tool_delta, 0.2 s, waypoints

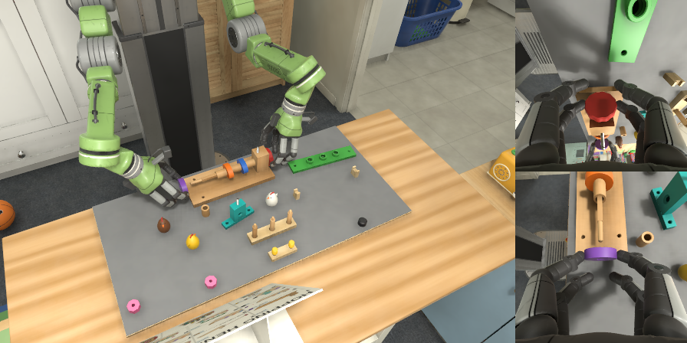R -197 821 658, 49 84 25, 43 1 -90, 43, tips 18 -30 147, 18 29 147, -18 20 145, -18 -20 145. L 63 817 783, -27 95 -19, 40 -7 -91, 36, tips 18 26 147, 18 -26 146, -18 -30 147, -18 30 147. Base. Camera 869, 2 75 66, 100 -2 0

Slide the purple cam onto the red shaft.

R507499504501501501485t500509498i500487497m500497499r500503499 L500500500500500500501t500500500i500500500m500540483r500460483 B500500500
